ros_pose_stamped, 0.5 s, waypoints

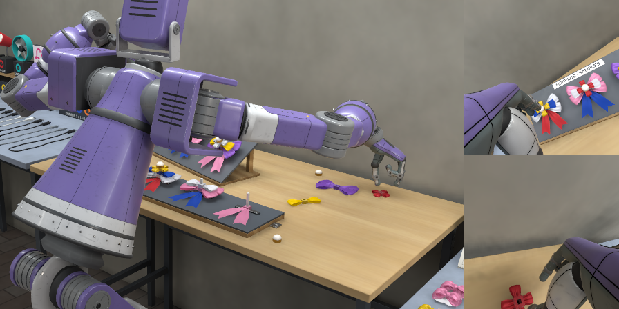R 680 -373 47, 0 0 -100, 62 -78 0, 23, tips 15 20 124, 15 73 125, 7 44 74, -10 41 66. L 387 381 249, 0 0 -100, -100 0 0, 96, tips 15 12 123, 21 -106 124, 4 -106 125, -13 -107 122. Base. Camera -947 -1074 690, 75 58 -32, 62 -78 3
right_pose: {position: {x: 0.6796, y: -0.3728, z: 0.0472}, orientation: {x: -0.944, y: -0.329, z: 0.001, w: 0.001}}
right_gripper: {position: 0.0233}
right_thumb: {thumb_x: 0.0148, thumb_y: 0.0204, thumb_z: 0.1243}
right_index: {index_x: 0.0153, index_y: 0.0734, index_z: 0.1252}
right_middle: {middle_x: 0.0067, middle_y: 0.0440, middle_z: 0.0738}
right_ring: {ring_x: -0.0100, ring_y: 0.0406, ring_z: 0.0655}
left_pose: {position: {x: 0.3874, y: 0.3808, z: 0.2493}, orientation: {x: 0.707, y: -0.707, z: 0.000, w: 0.000}}
left_gripper: {position: 0.0960}
left_thumb: {thumb_x: 0.0150, thumb_y: 0.0120, thumb_z: 0.1231}
left_index: {index_x: 0.0211, index_y: -0.1057, index_z: 0.1242}
left_middle: {middle_x: 0.0040, middle_y: -0.1062, middle_z: 0.1253}
left_ring: {ring_x: -0.0126, ring_y: -0.1069, ring_z: 0.1215}
base: {forward: 0.0000, left: 0.0000, turn_left: 0.000}

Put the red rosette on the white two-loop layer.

right_pose: {position: {x: 0.6823, y: -0.3567, z: 0.0243}, orientation: {x: -0.944, y: -0.329, z: 0.001, w: 0.001}}
right_gripper: {position: 0.0234}
right_thumb: {thumb_x: 0.0149, thumb_y: 0.0204, thumb_z: 0.1243}
right_index: {index_x: 0.0149, index_y: 0.0733, index_z: 0.1252}
right_middle: {middle_x: 0.0067, middle_y: 0.0439, middle_z: 0.0739}
right_ring: {ring_x: -0.0100, ring_y: 0.0406, ring_z: 0.0651}
left_pose: {position: {x: 0.3875, y: 0.3808, z: 0.2493}, orientation: {x: 0.707, y: -0.707, z: 0.000, w: 0.000}}
base: {forward: 0.0003, left: -0.0001, turn_left: 0.000}
